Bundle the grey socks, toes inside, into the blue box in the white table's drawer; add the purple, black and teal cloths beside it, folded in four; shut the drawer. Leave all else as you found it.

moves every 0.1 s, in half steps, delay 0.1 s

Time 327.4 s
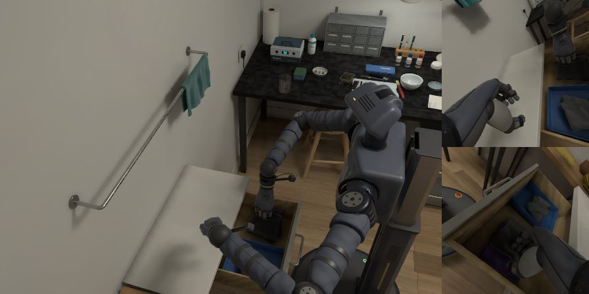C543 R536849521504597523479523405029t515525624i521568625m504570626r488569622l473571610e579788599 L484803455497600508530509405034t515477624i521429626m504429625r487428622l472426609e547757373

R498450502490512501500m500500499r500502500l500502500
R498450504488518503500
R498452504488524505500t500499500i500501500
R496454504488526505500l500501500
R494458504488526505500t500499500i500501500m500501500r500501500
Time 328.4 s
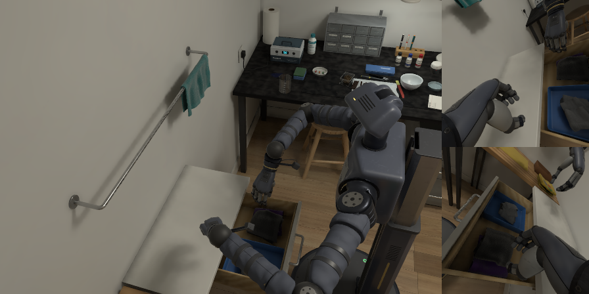C543 R533829522502600504446504416033t515523624i521571625m504571625r488572622l473573610e586784608 L484803455497600508530509405034t515477624i521429626m504429625r487428622l472426609e547757373

R500500500498502500500
hold
R500500500
R500498502
R500492504498506500500 L500498504502496500500
R503486508496514502500 L501496508504490500500
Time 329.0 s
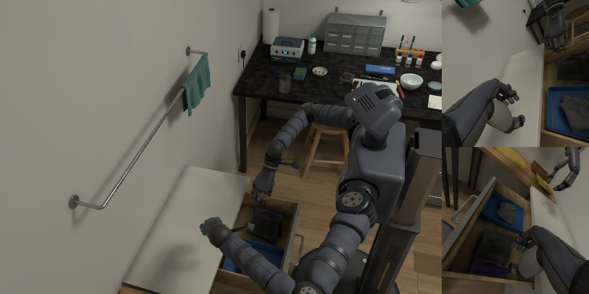C543 R533828522502600502444503417033t515523624i521571625m504571625r488572622l473573610e587784609 L484803455497600509531509405034t515477624i521429626m504429625r487428622l472426609e547757373

R503478514496524502500 L503494512508484499500
R501470518494530502500 L503494516510480501500
R498468520492532505500 L503492518510478501500
R498468522492532505500 L502492520510476499500
R498468524492532503500 L502492522512476499500
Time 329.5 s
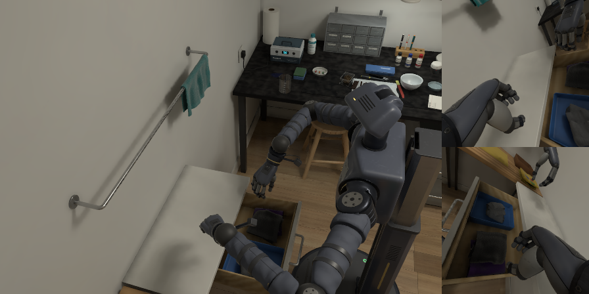C543 R533821526499600496425497434033t515523624i521571625m504571625r488572622l473573610e593784612 L485801460495599516547517414034t515477624i521429626m504429625r487428622l472426609e550757371

R496470524492532503500 L502490522512478501500
R494470525494532504500 L502490522510478501500
R494470527494532504500 L502492524510476499500
R494470527492532507500 L502492528510478501500
R494472529493530509500 L502490528512480505500
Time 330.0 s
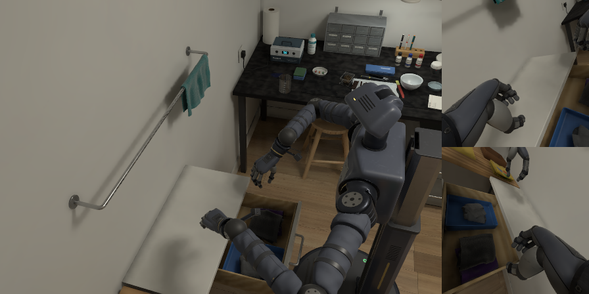C543 R531813533493599491409490460033t515523624i521571625m504571625r488572622l473573610e598784615 L485798466490596524564525427034t515477624i521429626m504429625r487428622l472426609e550757371

R494472531495526514500 L502488528515482509500
R493472533498524522500 L504488530515484513500
R491472535498522524500 L505488532515486517500
R487474537498522524500 L503488536515486517500
R483476539498522524500 L503488538517486517500
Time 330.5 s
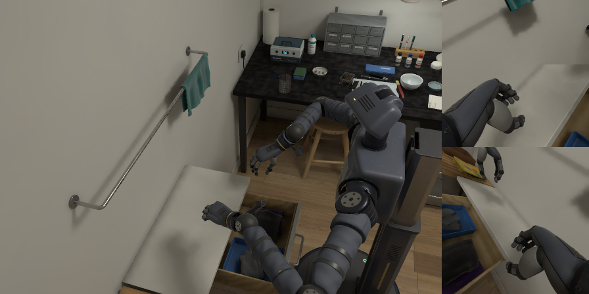C543 R529806541475596490406473480033t515523624i521571625m504571625r488572622l473573610e607784618 L485795474476591534570540440034t515477624i521429626m504429625r487428622l472426609e549759372

R481474540498522526500e531500510 L503488540517486517500
R481474540496522526500 L501486540515486517500
R481476540496522524500 L501484540515486517500
R479476542498522524500 L501484542517486517500
R477476542498522524500 L499486542517486517500e477548534
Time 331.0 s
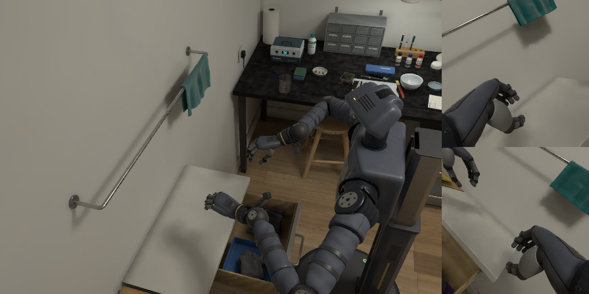C543 R523798552451587495413451501033t515523624i521571625m504571625r488572622l473573610e614786620 L485791485458580542569558457034t515477624i521429626m504429625r487428622l472426609e545769377

R477476540498522524500 L499486542515486517500e475550540
R479476538498522526500 L499484542516486519500e477554544
R479476536500518528500 L499484544516488521500e480556550
R479476536500514528500 L499484544516492521500
R481476536504510530500 L499484542514496523500
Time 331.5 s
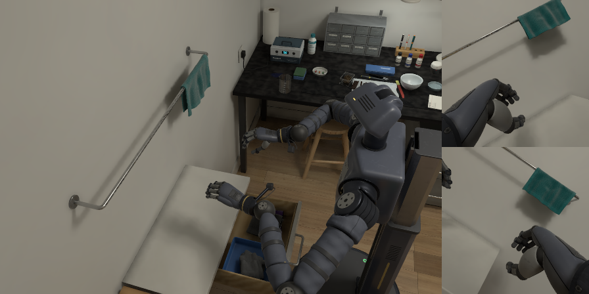C543 R515791564430571505430430517033t515523624i521571625m504571625r488572622l473573610e618790618 L484786498439563548560576476034t515477624i521429626m504429625r487428622l472426609e539783389

R481478536509506531500 L497484542512500527500
R481478534511502533500 L497484544510502527500
R481478534509502533500 L495484544510502527500
R481478534509502531500e516510497 L496484546512502527500
R481478534510502531500e509512493 L494484547512502527500
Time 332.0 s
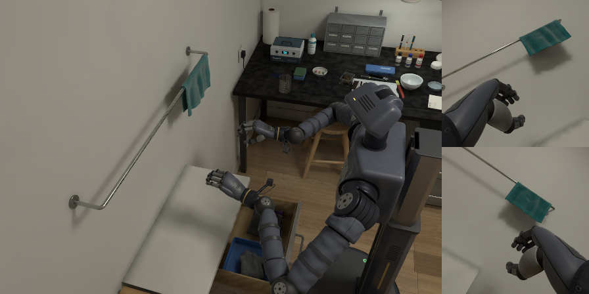C543 R510784573414550512452413514033t515523624i521571625m504571625r488572622l473573610e623793617 L482781509428543554541590484034t515477624i521429626m504429625r487428622l472426609e538796401

R479476534511502533500e507518489 L492482547512502527500
R478478532509502533500e501522486 L492480547512502527500
R476478532509502533500 L492480547510502527500e492522551
R476476530511502533500 L492480545510502527500e490516553
R476476530511502533500 L490480545512502527500e490512555
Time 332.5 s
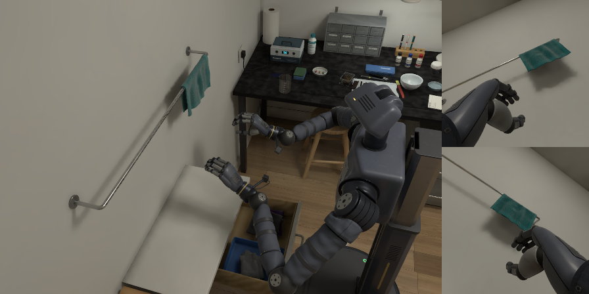C543 R503777582404521517480402506033t515523624i521571625m504571625r488572622l473573610e623798614 L480775522421518558517598493034t515477624i521429626m504429625r487428622l472426609e537803415

R476476528510502531500 L488478547512502529500
R474474528510502531500 L488476547510502529500
R472472528511502533500 L486476545510502529500
R472472526509500533500 L484476545510502531500
R472472526510500531500 L482474546511502533500
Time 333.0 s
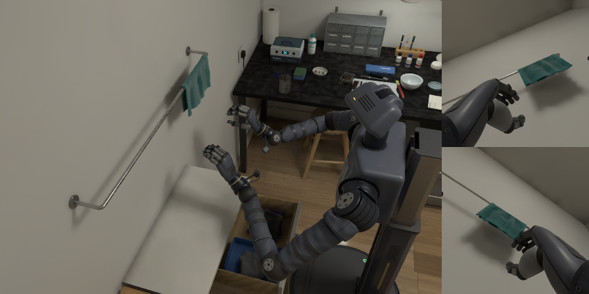C543 R496769590402489519510401496033t515523624i521571625m504571625r488572622l473573610e614800610 L476768534421490560491599503034t515477624i521429626m504429625r487428622l472426609e532803430

R470472526510500531500 L482472546509502533500
R470470526511500533500 L480472546509502531500
R470470524510500531500 L477470544510502531500
R470470524510500531500 L477470544510502531500
R472472522508500527500 L477472542508502527500
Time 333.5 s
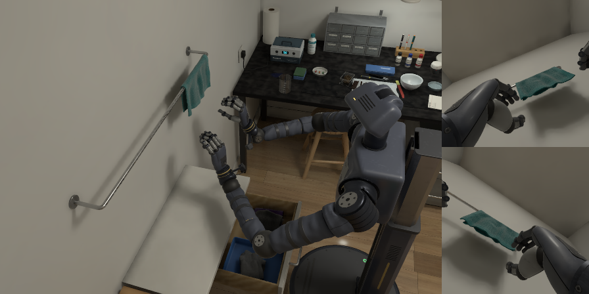C543 R488759597411457516542410486033t515523624i521571625m504571625r488572622l473573610e598797606 L470759548431459559458590514034t515477624i521429626m504429625r487428622l472426609e525794450

R475474518508500523500 L479476536506500524500
R481480514505500518500 L484480525505500518500
R487486509503500514500 L489486517505500512500
R492492505 L495492508502500506500
L498498502500500502500
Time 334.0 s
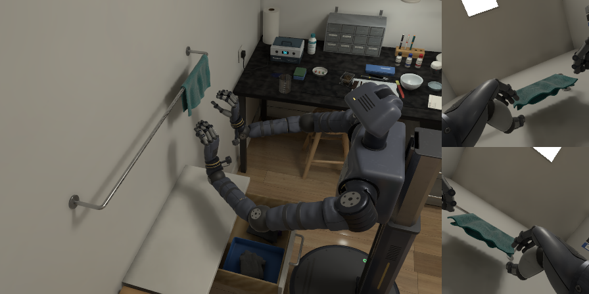C543 R483754600419443513555418483033t515523624i521571625m504571625r488572622l473573610e586794601 L467754554438446557445582518034t515477624i521429626m504429625r487428622l472426609e524786465

L500500498
hold
hold
R494496502 L496496502
R488490505 L492490503
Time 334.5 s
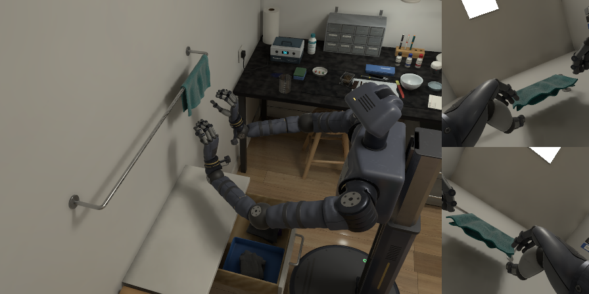C543 R483754600419443513555418483033t515523624i521571625m504571625r488572622l473573610e586793601 L467753554438446558445582518034t515477624i521429626m504429625r487428622l472426609e524786466

R483482507502500500500 L488480505
R479478508 L487476507
R479474508 L487472507
R483474507 L488472505
R486472505500502500500 L488470503
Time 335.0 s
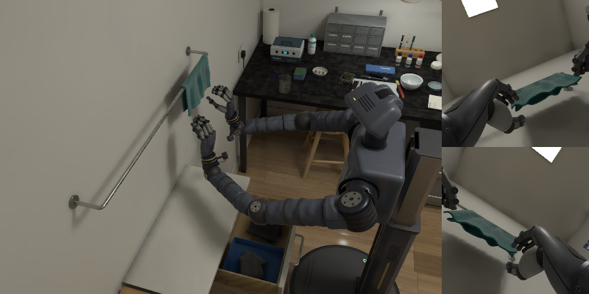C543 R478749602419443513555418482033t515523624i521571625m504571625r488572622l473573610e581789600 L464748556438446558445582518034t515477624i521429626m504429625r487428622l472426609e523781468

R488470503 L490468505
R490468503 L492468505
R494468502 L494468502
R498470500 L498470500
R500472500 L500474498
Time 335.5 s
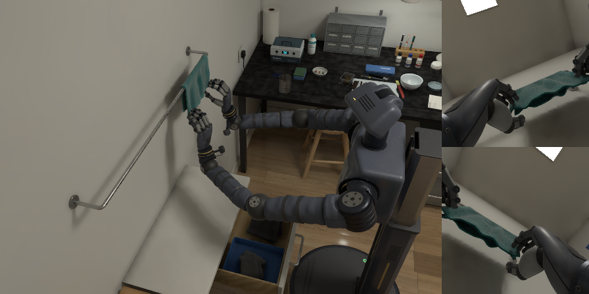C543 R475741603419443514555418482033t515523624i521571625m504571625r488572622l473573610e579786601 L461740557438446558445582518034t515477624i521429626m504429625r487428622l472426609e522777469

R502478500 L500478498
R500486500 L500484498500498500500
R500494500 L500492500
hold
hold
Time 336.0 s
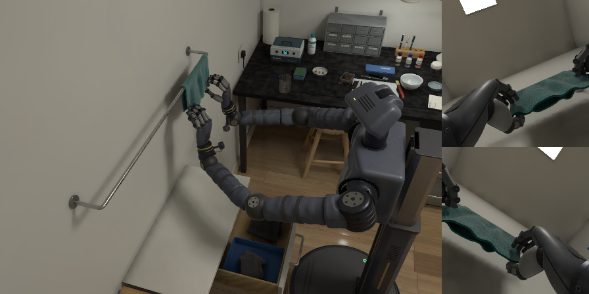C543 R475737603419443514554418482033t515523624i521571625m504571625r488572622l473573610e579785601 L461735557438446557445582517034t515477624i521429626m504429625r487428622l472426609e521776468

hold
Rt500501500r500498500 Li500501500m500501500r500501500
Rt500505500i500495500m500496500r500494500l500496500 Lt500496500i500505500m500505500r500505500l500505500
Li500505500
Rt500505500i500495500m500496500r500494500l500496500 Lt500496500i500506500m500505500r500505500l500505500
Rt500504500i500495500m500496500r500494500l500495500 Lt500496500i500506500m500505500r500505500l500505500
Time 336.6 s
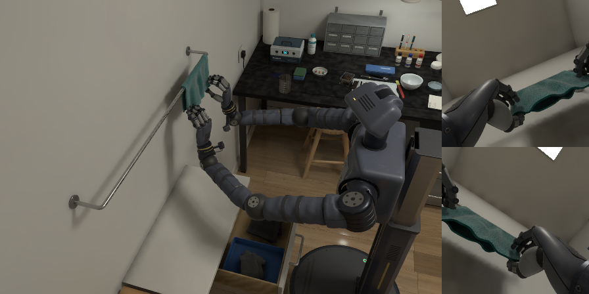C543 R475737603419443514554418482023t515528624i521566625m504567625r488565622l473569610e579785601 L461735557438446557445582517025t515474624i521434626m504434625r487433622l472431609e521776468

Rt500504500i500495500m500496500r500494500l500495500 Li500506500m500505500r500505500l500506500
Rt500504500i500495500m500496500r500494499l500494500 Lt499496500i500506500m500505500r500505500l500506500
Rt500504500i500495500m500496500r500494499l500494500 Lt499496500i500506500m500505500r500505500l500506500
Rt500504500i500495500m500496500r500494500l500494500 Lt500496500i500506500m500505500r500505500l501506500
Rt500505500i500495500m500495500l500494500 Lt500496500i500506500m500505500r500505500l501506500
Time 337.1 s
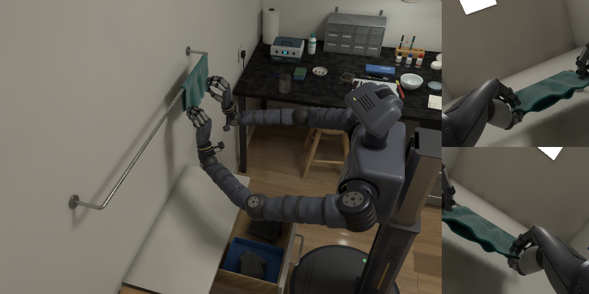C543 R475737603419443514554418482010t515534624i521558626m504561625r488556621l473560610e579785601 L461735557438446557445582517010t515468624i521444626m504442626r487441622l472441609e521776468

Rt500505500i500494500m500495500r500495500l500494499 Lt500496500i500507499m500506499r500505500l500506500
Rt500505500i500494500m500495500r500495500l500494499 Lt500496500i500507499m500506500r500505500l500506500
Rt500505500i500494499m500495500r500495500l500494500 Lt500495500i500506499m500505500r500506500l500506500
Rt500506500i500493498m500495500r500496500 Lt500494500m500505500r500506500
Rm500494500l500496500 Lt500493500m500505500r500506500
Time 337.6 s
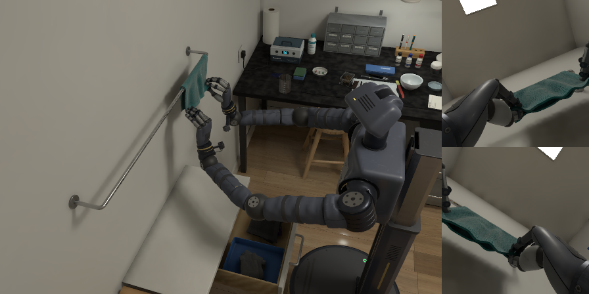C543 R475737603419443514554418482001t515537626i522553626m504554626r488548622l473551610e579785601 L461735557438446557445582517001t514465625i522450626m504450626r487450622l472450610e521776468

Rt500504498i499497499m500494499 Lt502486496i499508497m500504498
Rm500493499 Lt504468486i498517492m501509495
Rt502524491i498488495m501494496 Lt507455474i496524487m502513492
Rt505540481i498480491m501492494 Lt508453472i497525486m502514492
Rt507549472i497475487m501489492
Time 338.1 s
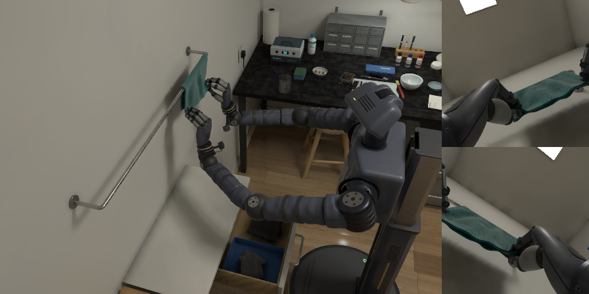C543 R475737603419443514554418482000t514538625i521552626m504552626r488547622l473549609e579785601 L461735557438446557445582517000t512461625i521452625m503451626r487454622l472451610e521776468

hold
hold
hold
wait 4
R512498497498500496500 L510500497500500496500
R524498494497500492500 L522500494499498492500
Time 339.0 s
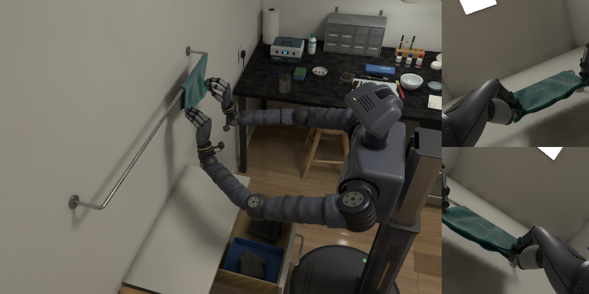C543 R476737603418444514554417482000t515541625i522553626m503552625r488547622l473549609e580785602 L462736557437447557446583517000t512461624i521452625m503451626r487454622l472451610e521777467

R539498489495500488500 L537500489497496488500
R549498484495500486500 L547500484497496484500
R553498482495498484500 L551500482499496482500
R553498482495498484500 L551502482499496482500
R553500484495500484500e566520523 L551502484497496484500
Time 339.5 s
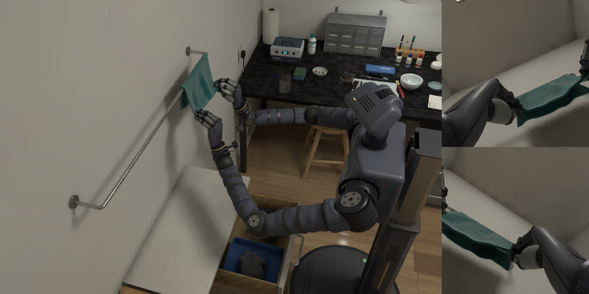C543 R488737599412456516542410487000t515541625i522553626m503552625r488547622l473549609e597790611 L473736553428458556459590514000t512461624i521452625m503451626r487454622l472451610e522788454

R555502484495498482500e566518519 L551502482497496484500
R555500482495498482500e568508521 L555502482497496482500
R557500481495498482500e566500521 L557504479495496482500t509456474
R555504482495496482500 L555506480495494482500
R551506482494496480500 L551506480494494480500
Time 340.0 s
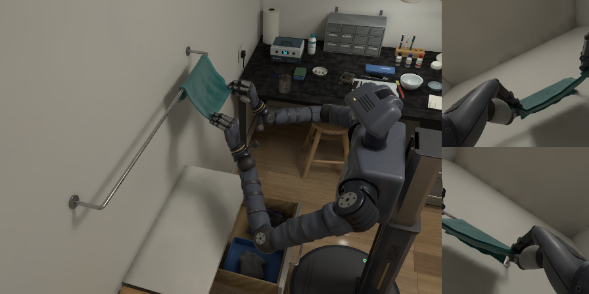C543 R504738594405474516525403493000t515541625i522553626m503551625r488547622l473549609e615792616 L489738547419475554475597507000t512461624i521452625m503451626r487454622l472451610e530801448

R547506484494498480500 L547506482494496480500
R543506485494498478500 L543508485494496478500
R537508483492498475500 L537510483494496474500
R533512483490498471500m502488494 L535512483492496471500
R531516486490498469500 L531514484490496471500
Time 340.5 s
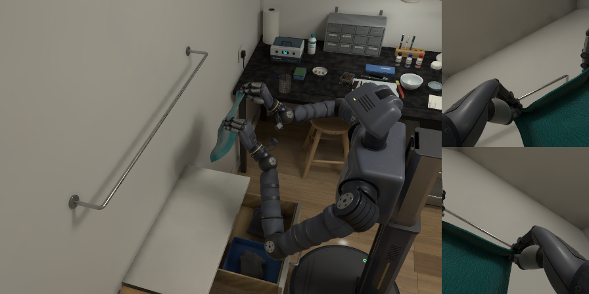C543 R513741590401495515504400499000t515541625i522553626m502551624r488547622l473549609e629787621 L498742543415496552496600502000t512461624i521452625m503451626r487454622l472451610e539811449

R529518486490498469500 L529518484488496469500
R525518486490498469500i497473486 L525520484488496469500
R519520488490498469500 L519520484490496469500
R513518491490500469500 L513518487490496471500
R509516489492500471500 L507516485490496473500e499494518
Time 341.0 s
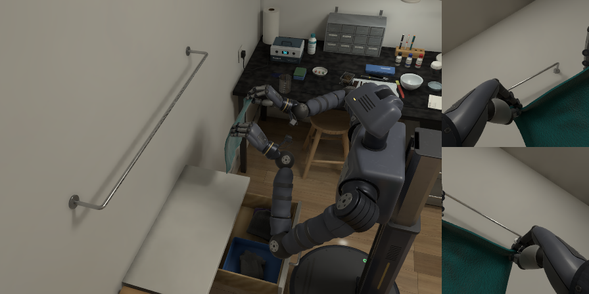C543 R520747587404525513476403508000t515541625i521553626m502550624r488547622l473549609e636774626 L504748539416525548524597492000t512461624i521452625m503451626r487454622l472451610e542813453

R501514482492500477500 L498514478492498477500e484486497
R494514472493500483500 L491514469492498481500e470478474
R487514459495500484500 L485512457493498485500e465474459
R480512451495500482500 L480512447495498484500e474482454
R477510444495500482500 L477510442495498482500e486492455
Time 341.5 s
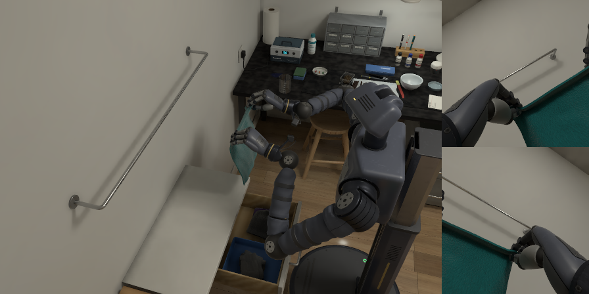C543 R517752577411544510457411514000t515542625i521553626m502550624r488547622l473549609e627776625 L502752528422544545543589486000t513461624i521452625m503451626r487454622l472451610e536809446

R479510439495500484500 L477510440495498482500e492494454
R479512441495500484500 L477512440493498485500e492494452
R480512445495500484500 L479512443493498485500e492496452
R480512449497500486500 L480512447495500488500
R484512451497500490500 L482512449497500492500
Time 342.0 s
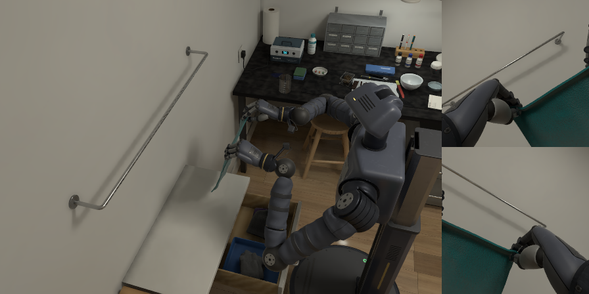C543 R512756563417555508446417517000t515542625i521553626m502550624r488547622l473549609e605782618 L497756515428556542554583482000t513461624i521452625m503451626r487454622l472451610e535807434

R484512453497500492500e441512471 L484512449497500492500
R484512453498500494500e443508468 L484512449497498492500
R484512453498500494500 L482512451498498494500
R484512453498500494500 L482512451498500494500
R487510457500500494500 L484512455498500494500
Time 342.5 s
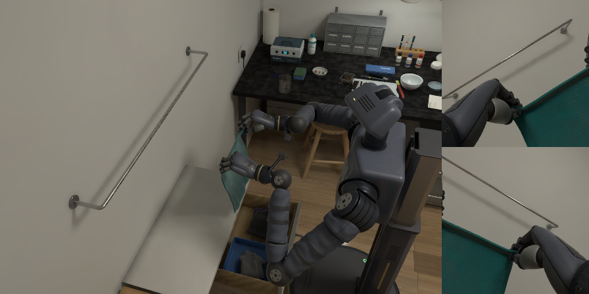C543 R508760549421561507441422519000t515542625i521553626m502550624r488547622l473549609e589786609 L492760500432561540559578480000t513461624i521452625m503451626r487454622l472451610e538806419

R489510463500500494500 L487510461498500494500
R492508475 L490506471
R493504485498500498500 L494504480500500498500e508492471
R498500494 L497504490
R500500498
